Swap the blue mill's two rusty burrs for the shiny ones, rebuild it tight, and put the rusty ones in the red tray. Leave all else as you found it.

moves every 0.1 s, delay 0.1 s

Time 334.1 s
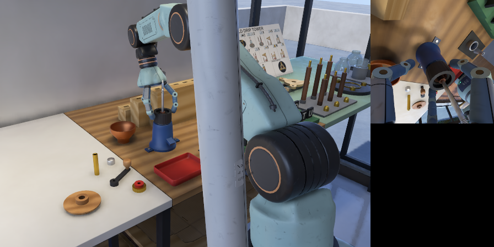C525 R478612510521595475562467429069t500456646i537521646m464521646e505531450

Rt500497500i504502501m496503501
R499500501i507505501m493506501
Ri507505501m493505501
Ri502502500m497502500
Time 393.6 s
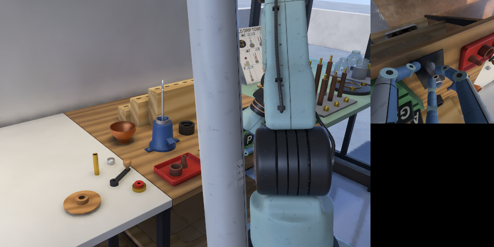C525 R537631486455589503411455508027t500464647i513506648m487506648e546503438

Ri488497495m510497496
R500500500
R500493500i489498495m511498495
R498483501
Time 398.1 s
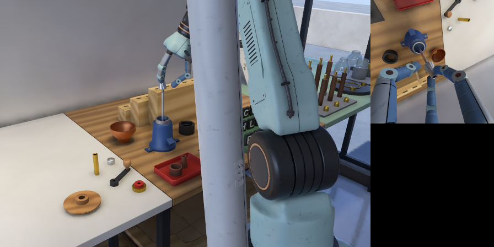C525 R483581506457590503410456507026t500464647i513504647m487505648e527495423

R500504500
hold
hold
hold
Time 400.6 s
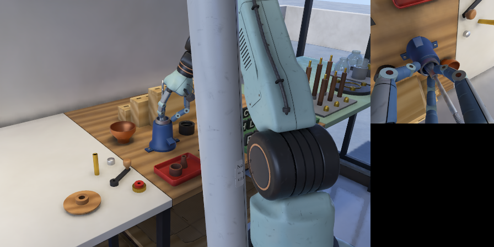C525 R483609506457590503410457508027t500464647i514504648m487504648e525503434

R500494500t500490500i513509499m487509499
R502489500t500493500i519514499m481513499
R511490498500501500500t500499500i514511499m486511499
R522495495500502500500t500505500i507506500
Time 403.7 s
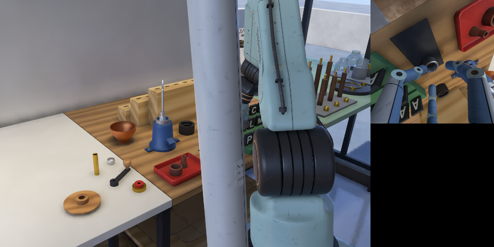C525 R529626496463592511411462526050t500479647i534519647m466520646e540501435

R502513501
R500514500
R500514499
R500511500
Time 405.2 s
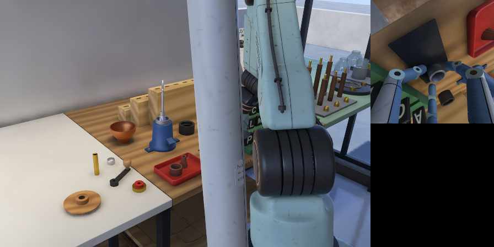C525 R529633497463592511411462526043t500478646i529516647m471517647e540505440

Rt500504502i492496501m507496502
Rt500502501i490495499m509495500
Rt500500499i489494498m510494499
Rt500498499i488494498m512494498
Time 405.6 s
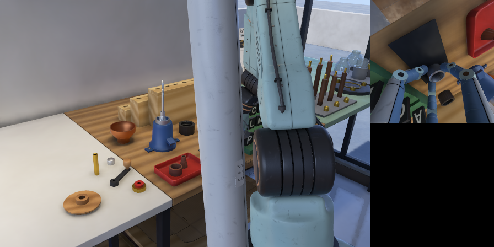C525 R529633497463592511411462526033t500481647i524512649m475513649e540505440

R500501500i489496497m512496497
Ri489498497
Rm512498497
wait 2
R500494500
R499485500
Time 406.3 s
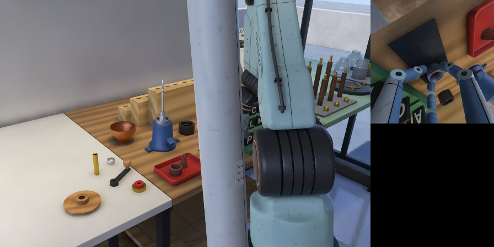C525 R529633496463592511411461526033t500479647i524510649m475512650e540504439

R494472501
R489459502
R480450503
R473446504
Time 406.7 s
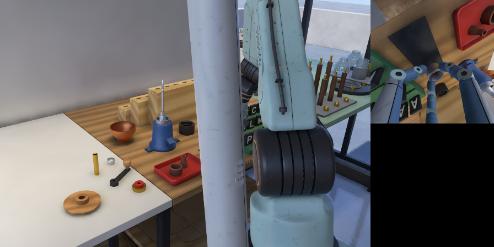C525 R526619497463592511411462526033t500479647i524510649m475512650e537497429

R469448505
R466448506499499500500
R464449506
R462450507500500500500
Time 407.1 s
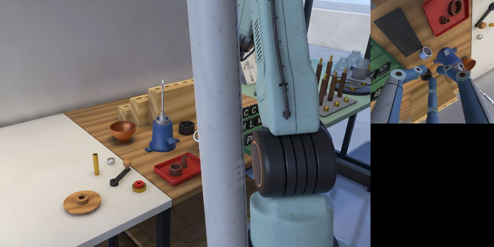C525 R512596500464593510411462526020t500479647i514509647m486510647e533491418

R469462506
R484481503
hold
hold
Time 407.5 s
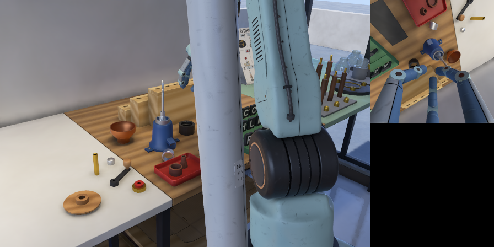C525 R501583502464593511411462526019t500479647i513509646m487510647e532490415

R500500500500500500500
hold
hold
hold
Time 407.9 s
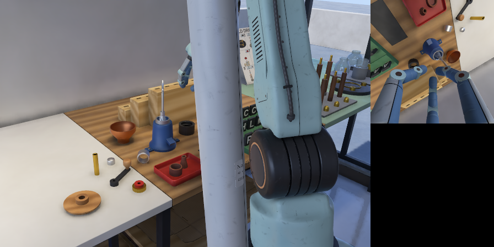C525 R501583502464593511411462526019t500479647i513509646m487510647e532490415

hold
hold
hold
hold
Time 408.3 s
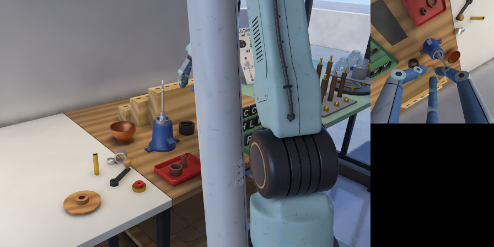C525 R501583502464593511411462526019t500479647i513509646m487510647e532490415

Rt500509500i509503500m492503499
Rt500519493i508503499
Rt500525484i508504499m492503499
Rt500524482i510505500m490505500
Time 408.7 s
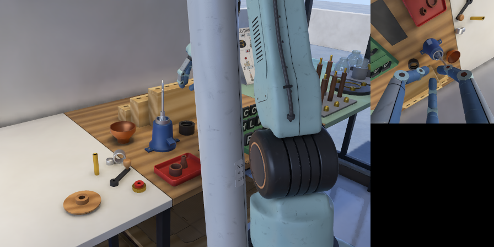C525 R501583502464593511411462526018t500493643i519511646m481512646e532490415

Rt500521480i511506501m489506501
Rt500516483i510506501m490505501
Rt500514485
Rt500510482m497502500
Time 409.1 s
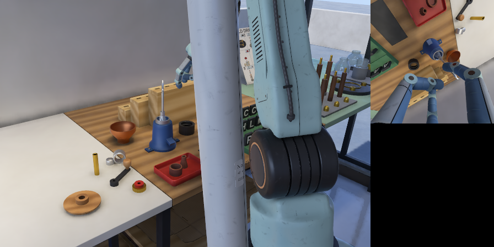C525 R501583502464593511411462526045t500520618i531518646m469518647e532490415

Rt500506490
Rt500502495
Rt500500497
hold
R499499500t500500497
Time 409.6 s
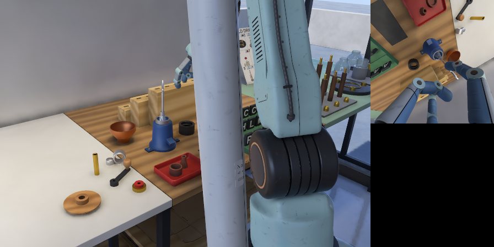C525 R501583502464593511411462526052t500528604i532519647m468519647e532490415

R496493498499503498500t500500496
R490486494498506495500t500500496
R477485487497511490500
R463488480494516486500
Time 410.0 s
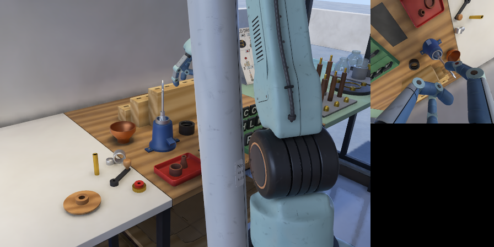C525 R498579500469595511411467532052t500528599i532519647m468519647e530489412

R451493476491523482500
R445498474487528479500t500500501
R446505476484529480500t500500502
R448511478482530481500
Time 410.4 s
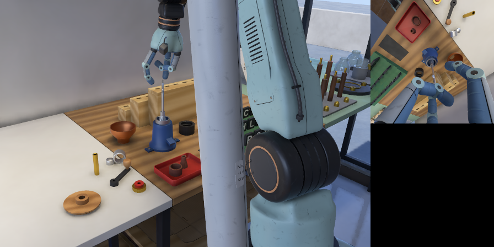C525 R478577489499600500423499564053t500528600i532519647m468519647e518494417

R453521480480530483500t500500502
R458531483479529486500
R466542488478527489500
R474550492479525492500
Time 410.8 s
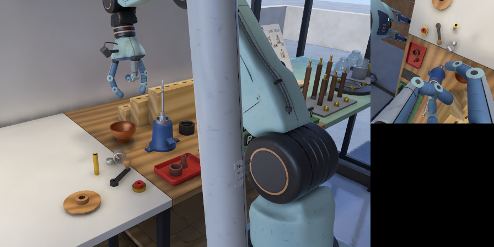C525 R458587480516593468460536584053t500528602i532519647m468519647e500516435

R482556495483520495500
R489557497489513498500
R494552498495507500500
R497545499
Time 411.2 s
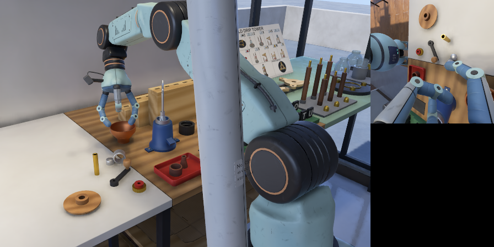C525 R451610477512583445484556581053t500528602i532519647m468519647e494534445

R499534499
R500522500500500501500
R500511500
hold
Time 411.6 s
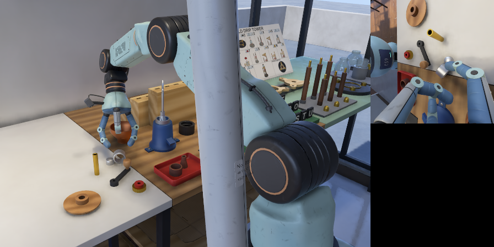C525 R451623477511582444485557581053t500528602i532519647m468519647e493539447

hold
hold
hold
R501503501499500505500
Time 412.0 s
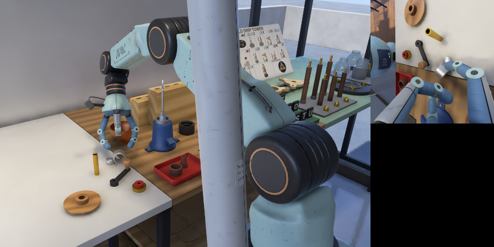C525 R451624477510582444485557581053t500528602i532519647m468519647e493539447

R501506501498499511500
R502509501497499514500
R502511501497499514500
R502512501498500511500
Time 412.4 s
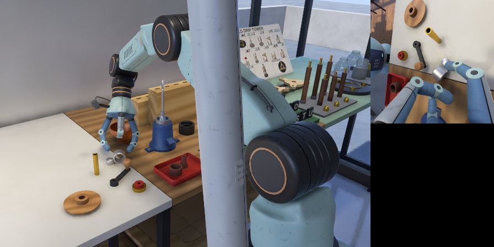C525 R451627477496581442474556579053t500528602i532519647m468519647e497537449

R501511500499500507500
R500509500
R500507500500500501500
hold
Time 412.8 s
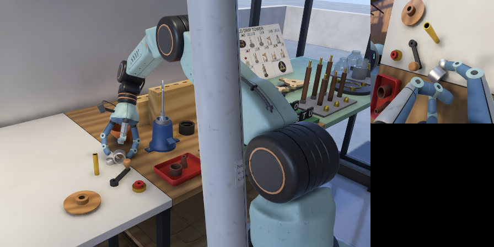C525 R451631477491580441470555578053t500528602i532519647m468519647e498538450

hold
hold
hold
hold
Ri492495501m508495501
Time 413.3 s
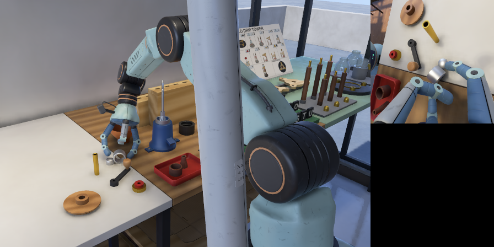C525 R451631477491580441470554578053t500528602i532519647m468519647e498538450

hold
Ri492495501m508495501
Ri490494500m509495500
Ri490494499m510495499
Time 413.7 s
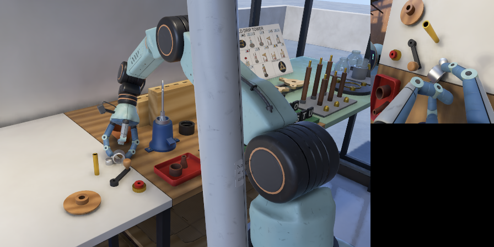C525 R451631477491580441470554578041t500528602i525514648m475514648e498538450

Ri488495497m511495498
Ri487496497m512496498
Ri488498497m512497497
hold
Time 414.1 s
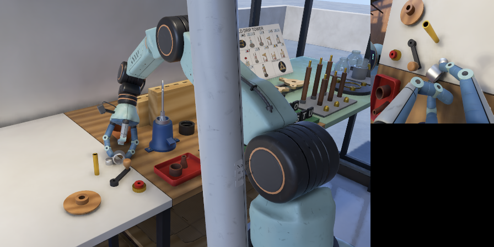C525 R451631477491580441470554578038t500528602i523510649m475511650e498538450

hold
R500498500
R501496501
R501493501
R501490500500500499500
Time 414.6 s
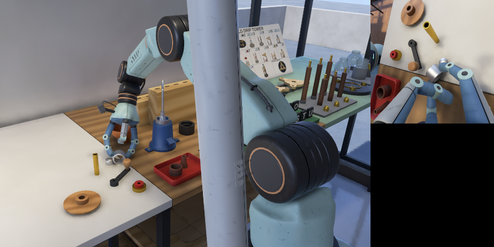C525 R451630477491580441470554578038t500528602i523511649m475511650e498537450

R501488500501500495500
R500486500502500491500
R498486500502500488500
R497488499502500487500
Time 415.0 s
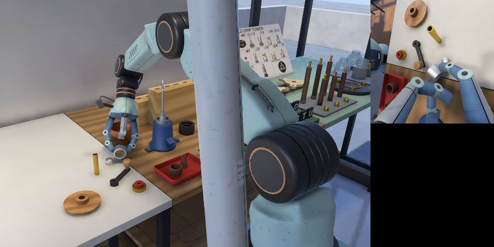C525 R451625477498582442475556579038t500528602i523511649m475511650e496536448

R497491499502500489500
R498493499502500491500
hold
hold
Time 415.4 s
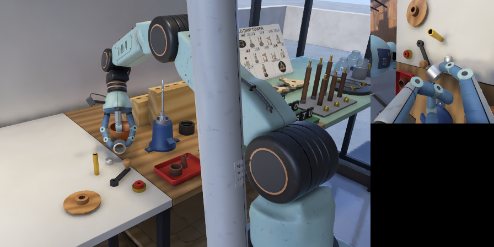C525 R451621477511583445484556581038t500528602i524511649m475511650e493538447

hold
R500499500
hold
hold
hold
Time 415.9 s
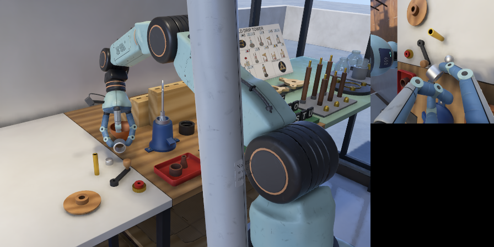C525 R451621477511583445484556581038t500528602i524511649m475511650e493538447

hold
hold
R501500500
hold
R500500500
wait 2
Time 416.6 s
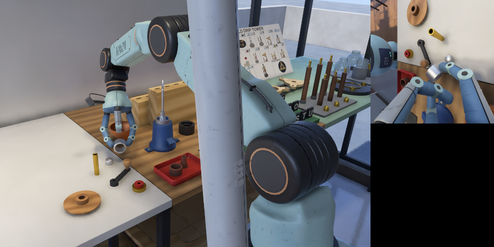C525 R451621477511583445484556581038t500528602i524511649m475511650e493538447

hold
R495496500508503501500
R489492501518507503500
R482494501528511503500
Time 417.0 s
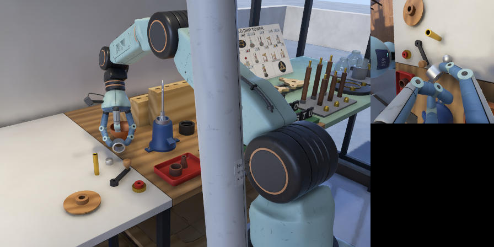C525 R448620478507589455487546588038t500528602i524511649m475511650e494530443

R478500502536514503500
R476504503540516501500
R477506503540516499500
R476508503539515497500
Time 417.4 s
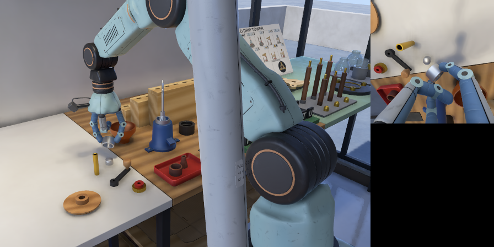C525 R439622480503600507509493599038t500528602i524511649m475511650e494514427

R474510504539515495500
R472513505539515493500
R470516507538515492500
R475517507532512492500
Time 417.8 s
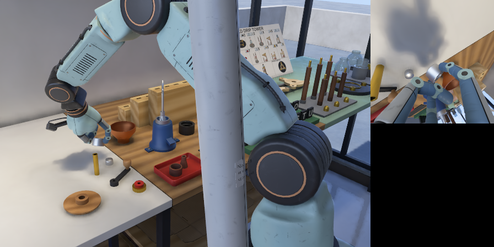C525 R428627484519581555525442577038t500528602i524511649m475511650e479523419

R483516505523508493500
R492510502513505496500
hold
R501500501502500500500
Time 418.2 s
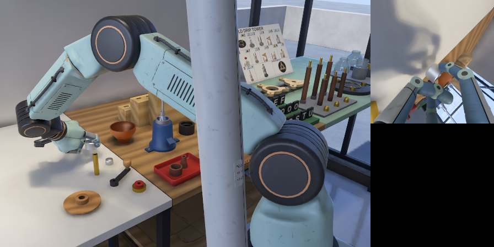C525 R424631485529567568526425561038t500528602i523510649m475511650e470535417

hold
R500500500
hold
hold
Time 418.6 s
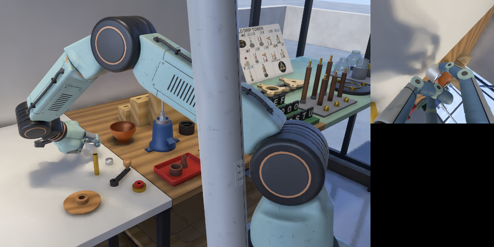C525 R424631485529566569526425561038t500528602i523510649m475511650e470535417

hold
R500505500
R500510500
R500511500
R500509500
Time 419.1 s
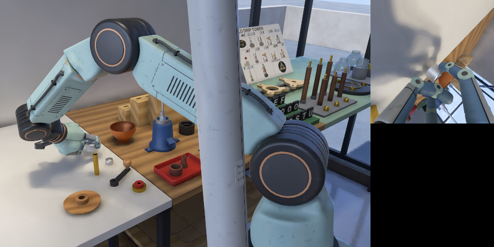C525 R424634485529566569526425561038t500528602i523510649m475511650e469537418

R500506499
R499503499
R499501499
hold
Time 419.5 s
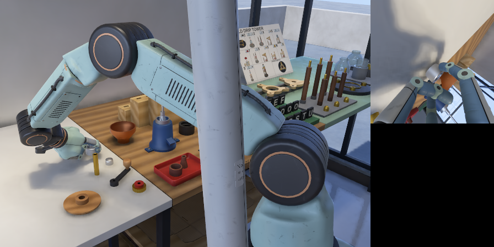C525 R424636485529566569526425561038t500528602i523510649m475511650e468539418

hold
hold
hold
Ri510506500m489506500
Ri509505500m490506500
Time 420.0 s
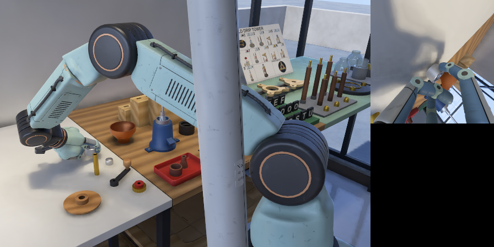C525 R424636485529566569526425561039t500528602i525511649m474512649e468539418

Ri509505500m490506500
R500501500i509506499m492506499
Ri505505498m497504498
hold
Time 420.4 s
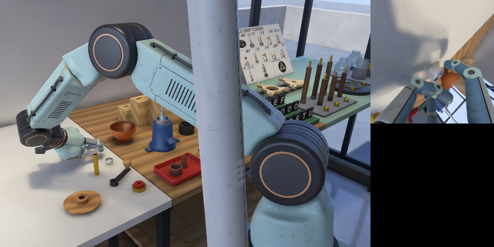C525 R424636485529566569526425561057t500528602i536518648m463519649e468539418

Rm501501498
hold
Ri500501499
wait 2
R501491500495500501500
R501481501490500504500
